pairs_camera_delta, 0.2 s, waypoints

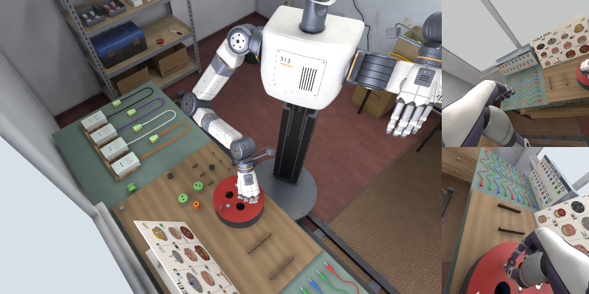R 123 196 1153, 7 57 82, 16 80 -58, 6, tips 15 32 124, 15 62 125, 6 44 69, -9 41 62, -21 39 56. L 463 -86 775, 7 58 81, 46 -74 49, 96, tips 15 12 123, 21 -106 124, 4 -106 125, -13 -107 122, -28 -104 102. Base. Camera 1177, -7 -58 -81

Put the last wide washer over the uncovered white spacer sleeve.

R: position x=+1 y=+6 z=+8 rotation rx=-0.4 ry=+0.3 rz=+0.2 grip=-6 thumb thumb_x=+0 thumb_y=+3 thumb_z=+0 index index_x=+1 index_y=-3 index_z=+0 middle middle_x=+0 middle_y=+0 middle_z=+1 ring ring_x=+0 ring_y=+0 ring_z=+0 little little_x=+0 little_y=+0 little_z=+0 | L: position x=-1 y=-1 z=+0 | base forward=+0 left=+0 turn_left=+0.0
